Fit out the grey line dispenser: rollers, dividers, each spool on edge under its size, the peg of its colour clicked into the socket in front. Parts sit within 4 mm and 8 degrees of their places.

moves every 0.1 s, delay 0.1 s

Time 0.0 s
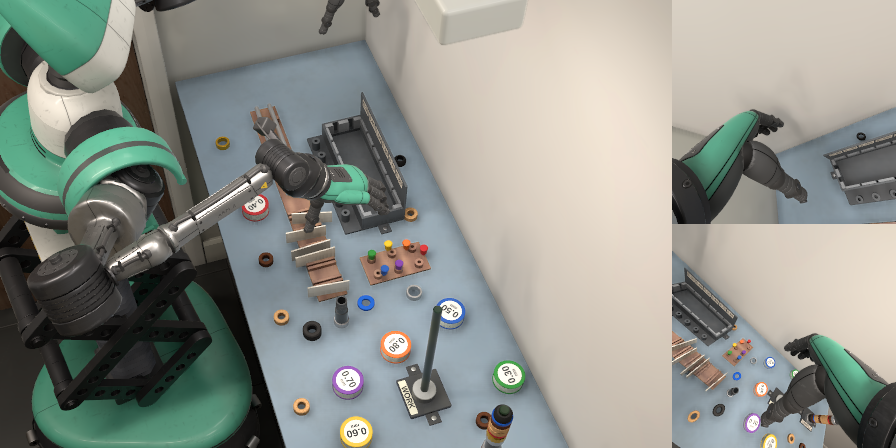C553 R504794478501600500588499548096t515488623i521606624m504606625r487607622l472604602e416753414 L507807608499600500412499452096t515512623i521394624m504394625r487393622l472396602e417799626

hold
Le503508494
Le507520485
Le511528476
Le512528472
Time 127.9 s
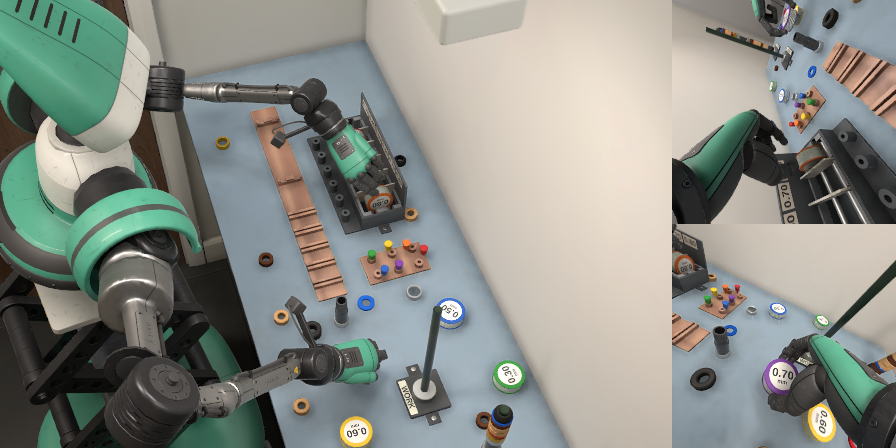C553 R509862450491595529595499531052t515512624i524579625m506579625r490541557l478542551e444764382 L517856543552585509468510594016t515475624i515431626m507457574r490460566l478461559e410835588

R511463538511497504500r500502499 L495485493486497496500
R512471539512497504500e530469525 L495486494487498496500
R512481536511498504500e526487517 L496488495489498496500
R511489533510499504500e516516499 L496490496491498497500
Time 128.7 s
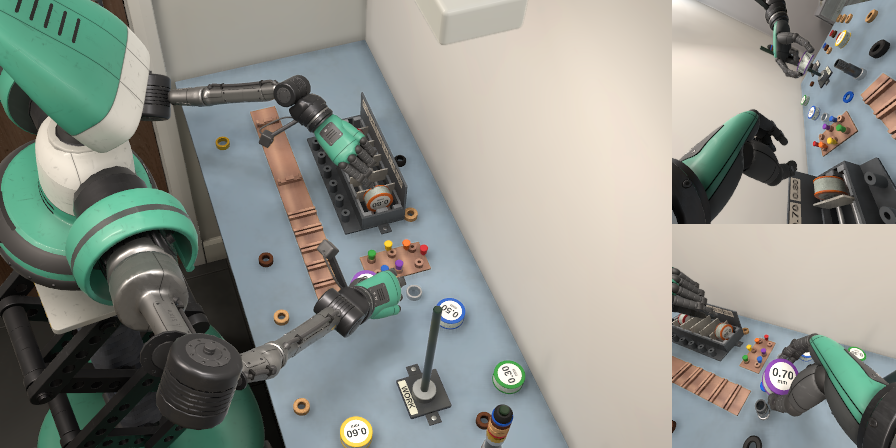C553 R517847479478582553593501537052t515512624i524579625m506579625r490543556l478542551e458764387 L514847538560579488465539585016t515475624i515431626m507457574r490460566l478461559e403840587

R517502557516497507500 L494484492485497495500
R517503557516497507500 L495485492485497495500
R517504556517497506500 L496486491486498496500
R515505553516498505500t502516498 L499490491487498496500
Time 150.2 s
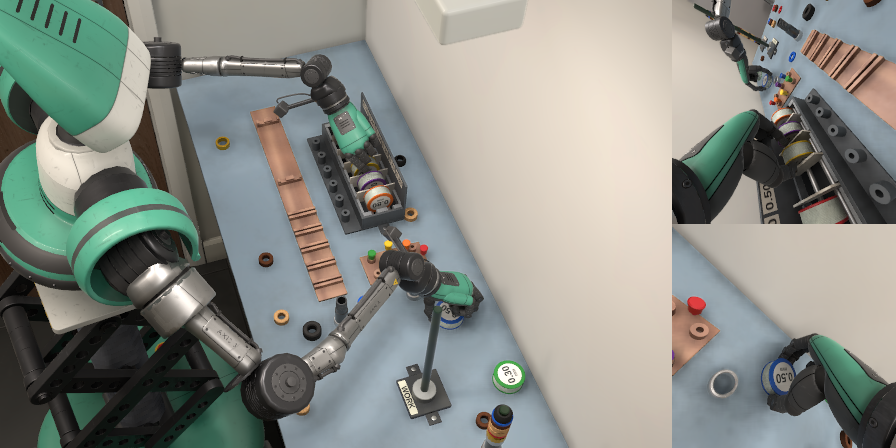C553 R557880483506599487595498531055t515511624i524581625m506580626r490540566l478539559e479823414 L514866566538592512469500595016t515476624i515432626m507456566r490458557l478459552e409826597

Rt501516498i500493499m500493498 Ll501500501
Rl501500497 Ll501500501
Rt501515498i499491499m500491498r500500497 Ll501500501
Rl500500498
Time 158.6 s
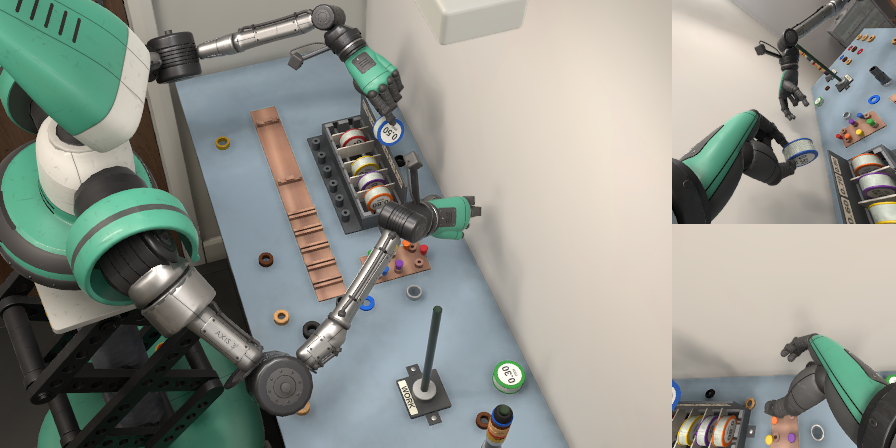C553 R552837513494574567600508500075t515502625i523591625m506591626r490540566l479540558e478826417 L525826560545587478463540584011t515473624i516439625m507455563r490457556l478459551e419819595

R516519462493519502500 L489520511509502502500
R516518462493520502500e497496491 L490520512509502502500
R517517462493520502500 L490519512509502501500
R517518462493520502500 L489520512509502501500
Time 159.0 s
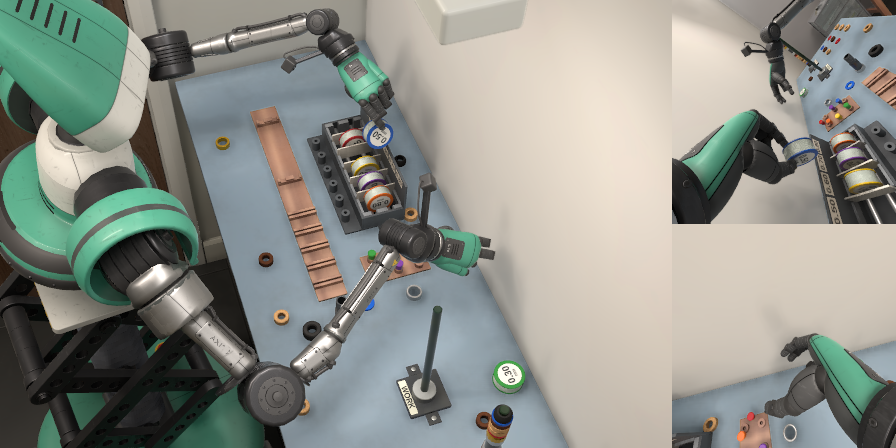C553 R559845497508580560596510473075t515502625i523591625m506591626r490540566l478539559e476825412 L521834565542590488465528589011t515472625i516438625m507455563r490457556l478458551e415820597

R516519462493519503500 L489520512509502501500e490500508
R516518462493519503500 L489520511509502502500e490499508
R517518462493520502500 L489519511509502502500
R517518463493520502500 L490519511508502502500
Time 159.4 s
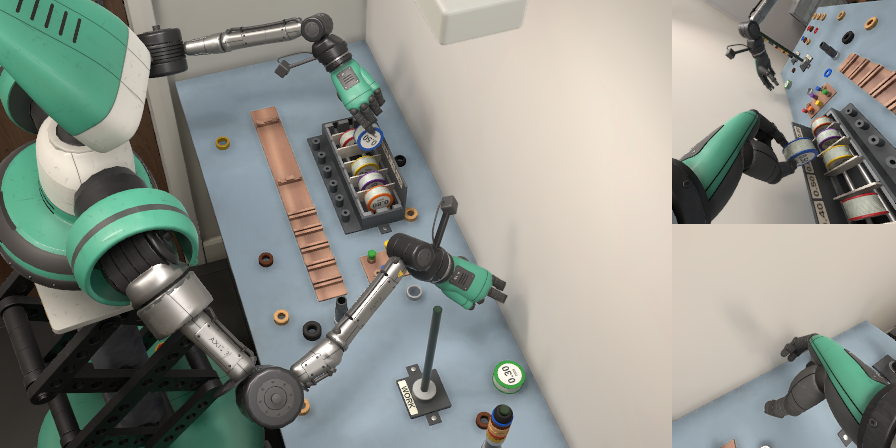C553 R567852481520585548585510448075t515502625i523591625m506591626r490540566l478539559e476825411 L516843570541591499467516593011t515472625i516438625m507455563r490457556l478458551e411821600

R517518463493520502500 L491518510508502501500
R517518463493519502500 L492517509507501501500
R517518462493519502500 L493515508506501501500
R516518463493519502500 L495514506504501501500
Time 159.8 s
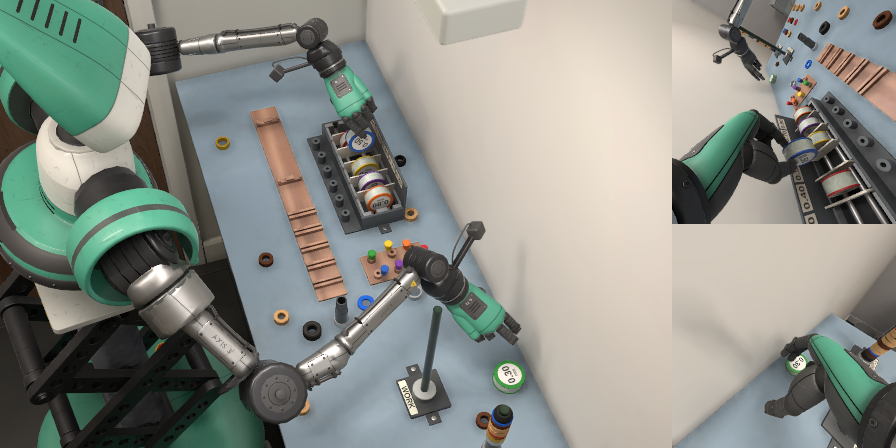C553 R575861463530590531564505424075t515502625i523591625m506591626r490540566l478539559e477826416 L512851575539592509469504595011t515472625i516438625m507455563r490457556l478458551e407822602

R516518467494518502500e509499515 L498512504
R513519472495515502500 L500510502501500500500
R509518481496510501500 L501507501501500500500
R504517491498505500500 L501505500
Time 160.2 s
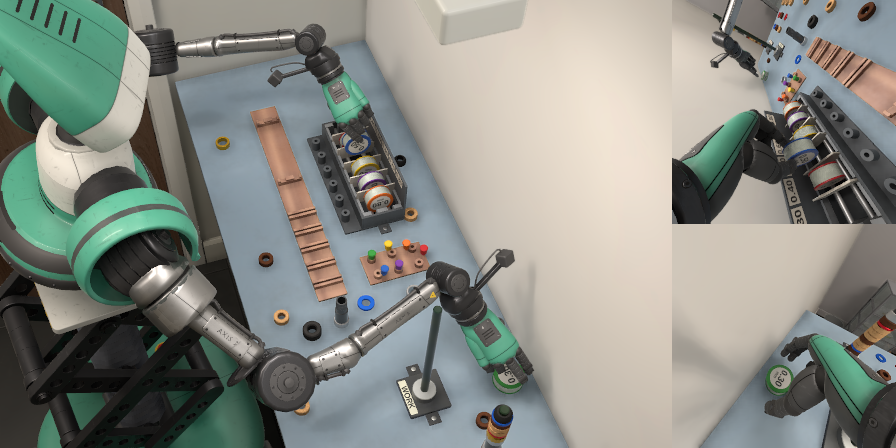C553 R581868450532593517545501411075t515502625i523591625m506591626r490540566l478539559e480826421 L511856576538592511470501595011t516472625i516438625m507455563r490457556l478458551e407822602

R501510497499502500500 L501503500
R500504499
hold
R500500501 L499500500
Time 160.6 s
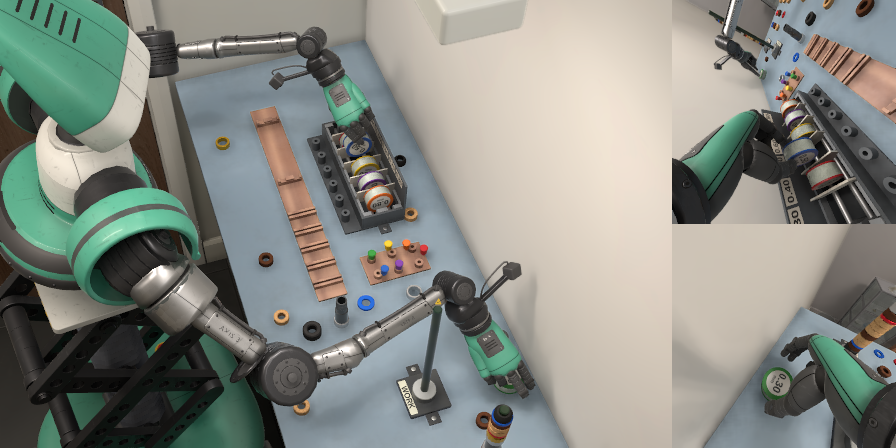C553 R582872448533593515543500409075t515502625i523591625m506591626r490540566l478539559e480827422 L512857576538592512470501595011t516472625i516438625m507455563r490457556l478458551e407823601

hold
hold
hold
R499501500 L502503500
R498503500 L504508500
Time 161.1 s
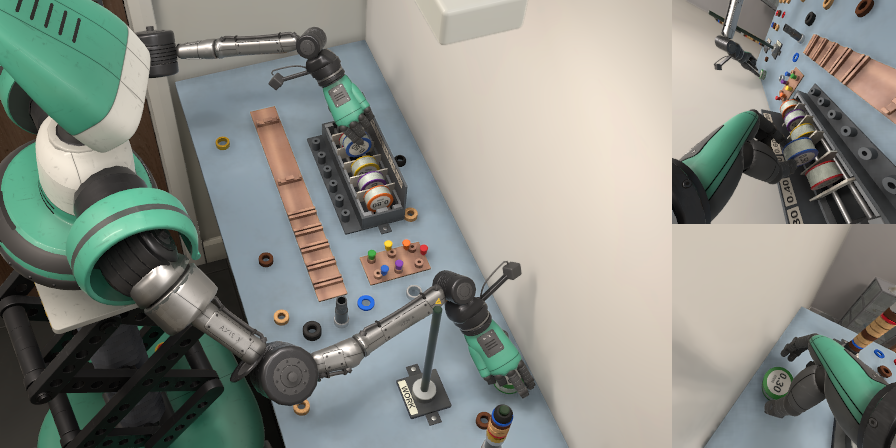C553 R582872449533593515543500410075t515502625i523591625m506591626r490540566l478539559e480827423 L512858576538592512470501595011t516472625i516438625m507455563r490457556l478458551e407823601

R498505500 L503513500
R498506500 L501515500
R499510500 L500515500
R499514500 L500512500
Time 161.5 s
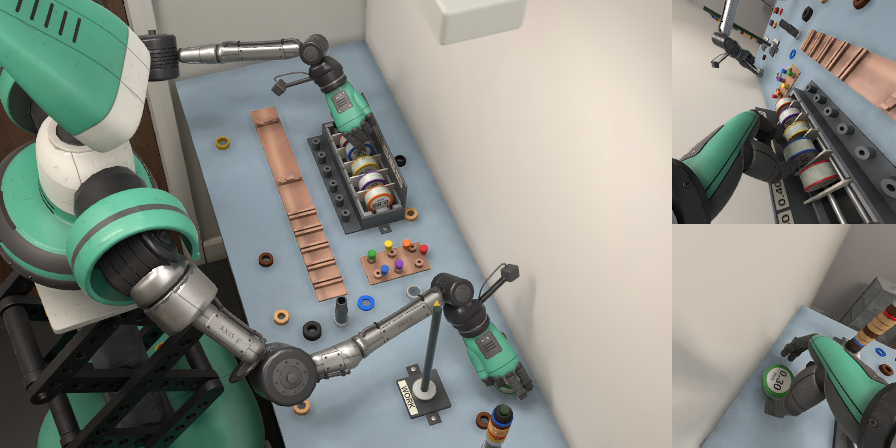C553 R581875449533593515543499410075t515502625i523591625m506591626r490540566l478539559e480828423 L513864576538592511470501595011t516472625i516438625m507455563r490457556l478458551e408825600

R500515499 L500508500
R500513499 L500505500
R500507500 L500503500
hold
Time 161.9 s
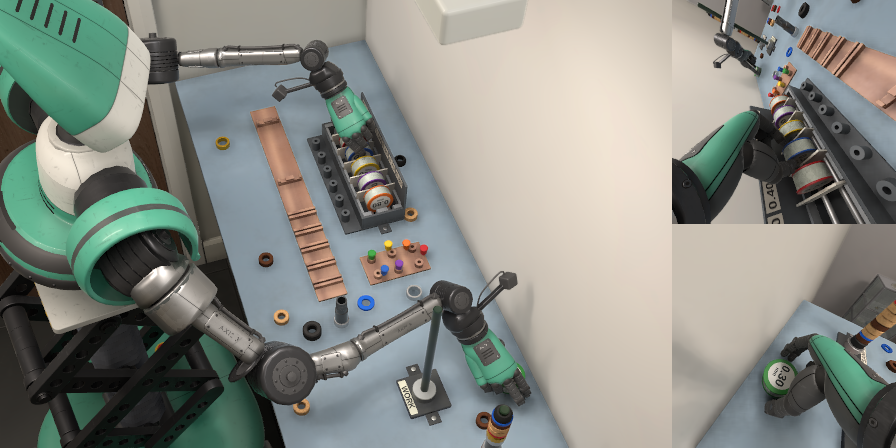C553 R581880448533593515543500410075t515502625i523591625m506591626r490540566l478539559e479829424 L513866577538592512470501595011t516472625i516438625m507455563r490457556l478458551e407825599

hold
hold
Rt500503500i500495500m500495500 Lt500494499i500505499
Lt501500500i500501500
Lt500501500i500499500
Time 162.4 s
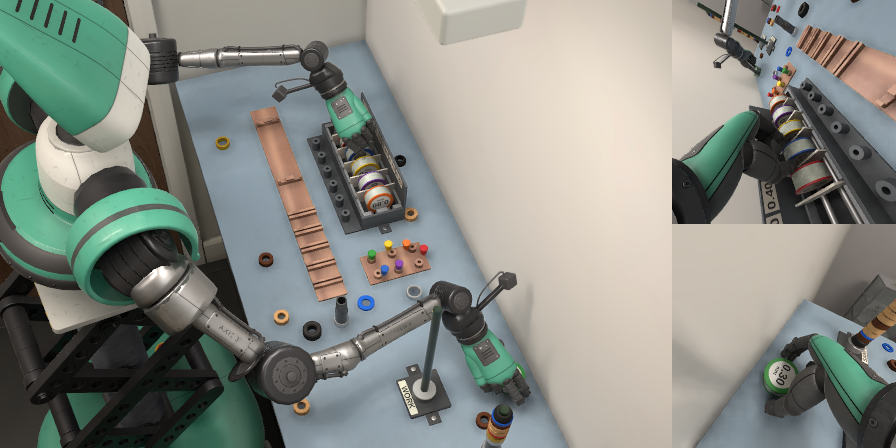C553 R581880449533593515543500410071t515503625i523589625m506589626r490540566l478539559e479830424 L513866577538592512470501595011t515473625i515438626m507455563r490457556l478458551e407826599

Rt500502500i500495500m500495500 Lt500502500i500499500
Rt500503500i500495500m500495500 Lt500502500i500498500
Ri500495500m500495500 Lt500503500i500497500
Rt500503500i500495500m500495500 Lt500503500i500497500
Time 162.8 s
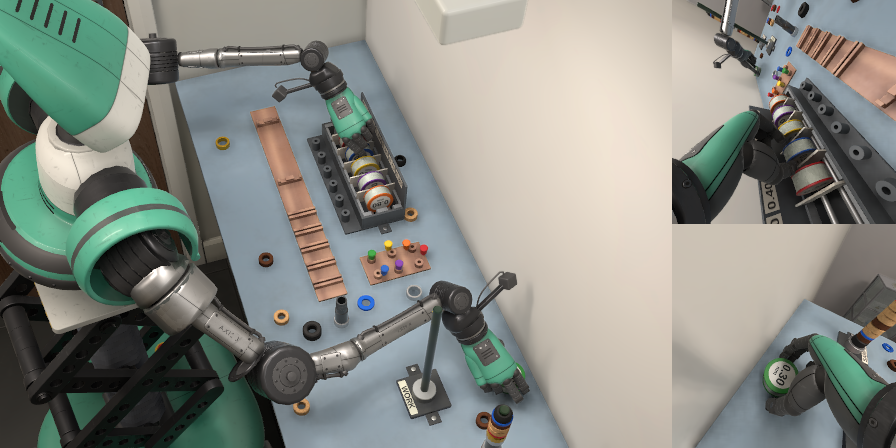C553 R581880449533593515543499410062t515506625i523583625m506583626r490540566l478539559e479830424 L513866577538592512470501595015t516475625i516436626m507455563r490457556l478458551e407826599

Rt500503500i500495500m500494500 Lt500501500i500497500m500500501
Ri500495500m500494500 Lm500501503r500501502l500501501
Rt500503500i500495500m500494500 Lr500502502l500501502
Rt500499500i500495500m500500499 Lm500501503r500502502l501501502
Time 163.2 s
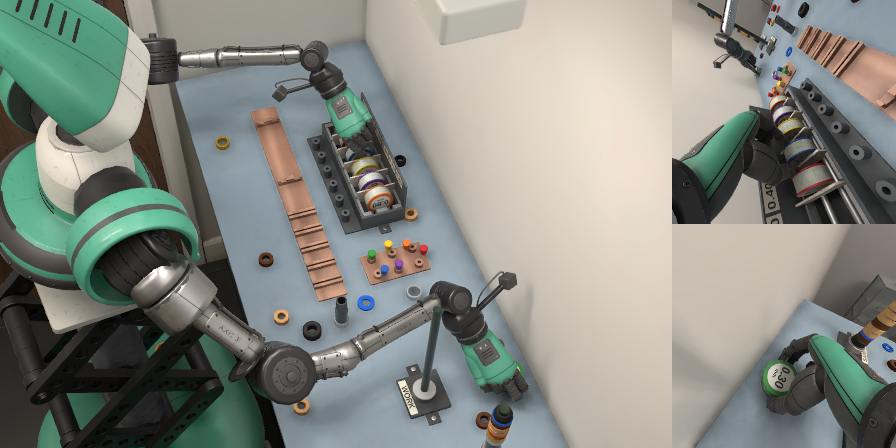C553 R581880449533593515543499410055t515508625i523578626m506577626r490540566l478539559e479830424 L513866577538592512470501595017t516477625i516433626m507456564r490457556l478458551e407825599

Rt500503500i500499500m500498499 Lr500500502l500500501
Rt500510499i500498499m500496498r500500498l500500498 Lr500500502l500500501
Rt501516499i500496499m500493498r500500497l501500497
Ri499494499
Rt501515499i499491499m500491498r500500497l501501497
